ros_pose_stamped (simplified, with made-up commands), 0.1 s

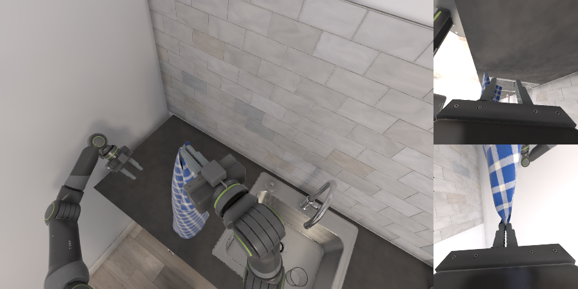R 499 146 861, 31 94 -17, -95 30 -5, 4. L 517 487 349, 12 -70 -71, 99 17 0, 40. Camera 313 -25 1267, 49 28 -83, 56 -83 6
right_pose: {position: {x: 0.4989, y: 0.1464, z: 0.8612}, orientation: {x: -0.465, y: 0.609, z: 0.364, w: 0.530}}
right_gripper: {position: 0.0036}
left_pose: {position: {x: 0.5165, y: 0.4873, z: 0.3492}, orientation: {x: 0.594, y: 0.708, z: -0.248, w: 0.291}}
left_gripper: {position: 0.0403}

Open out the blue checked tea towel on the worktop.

right_pose: {position: {x: 0.4995, y: 0.1429, z: 0.8614}, orientation: {x: -0.421, y: 0.640, z: 0.399, w: 0.504}}
right_gripper: {position: 0.0056}
left_pose: {position: {x: 0.5165, y: 0.4875, z: 0.3493}, orientation: {x: 0.594, y: 0.708, z: -0.248, w: 0.291}}
